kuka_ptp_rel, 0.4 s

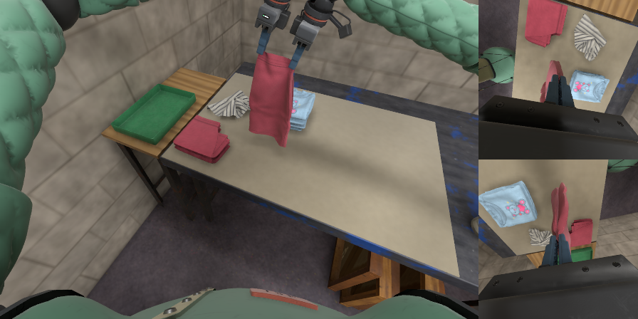R joints 86 48 -74 110 92 -90 -3, 755 -167 1201, 10 20 -97, -91 41 0, 5. L joints 100 16 -91 90 91 -102 -42, 798 -71 1224, 9 21 -97, 91 -42 -1, 3. Torso joints 769. Base. Head 0 52. Camera 143 -4 1521, 61 0 -79, 0 -100 0

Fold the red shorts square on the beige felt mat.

R: PTP_REL {A1 -1.17, A2 3.42, A3 0.49, A4 0.39, A5 0.08, A6 0.33, A7 -3.11}
R: GRIP(0.0)
L: PTP_REL {A1 -0.31, A2 -3.63, A3 -0.55, A4 -2.70, A5 0.00, A6 0.67, A7 0.95}
L: GRIP(5.6)
